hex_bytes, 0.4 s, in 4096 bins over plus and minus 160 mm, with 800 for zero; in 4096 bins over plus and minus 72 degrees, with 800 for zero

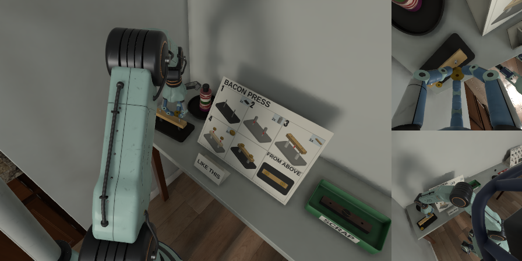R -84 688 694, 1 100 0, -28 0 -96, 22, tips 0 -18 145, 17 10 146, -17 10 145. Base. Camera 811, -1 76 65, 100 1 0

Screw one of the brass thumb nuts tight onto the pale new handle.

7F87E58018007FF7F1F2D8008008007EF818803800800800800800800
